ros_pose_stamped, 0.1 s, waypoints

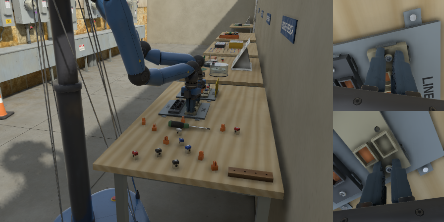R 483 -78 38, 1 0 -100, 56 -83 0, 13. L 591 75 38, 0 0 -100, 52 -86 0, 14. Base. Camera -138 -1402 564, 32 88 -34, 94 -34 0
right_pose: {position: {x: 0.4831, y: -0.0780, z: 0.0378}, orientation: {x: -0.956, y: -0.293, z: -0.004, w: 0.001}}
right_gripper: {position: 0.0134}
left_pose: {position: {x: 0.5912, y: 0.0753, z: 0.0380}, orientation: {x: 0.963, y: 0.268, z: 0.001, w: 0.001}}
left_gripper: {position: 0.0141}
base: {forward: 0.0000, left: 0.0000, turn_left: 0.000}

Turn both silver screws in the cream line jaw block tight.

right_pose: {position: {x: 0.4836, y: -0.0782, z: 0.0477}, orientation: {x: -0.860, y: -0.511, z: -0.003, w: 0.000}}
left_pose: {position: {x: 0.5912, y: 0.0743, z: 0.0459}, orientation: {x: 0.911, y: 0.413, z: 0.001, w: 0.001}}
base: {forward: 0.0002, left: 0.0000, turn_left: -0.001}
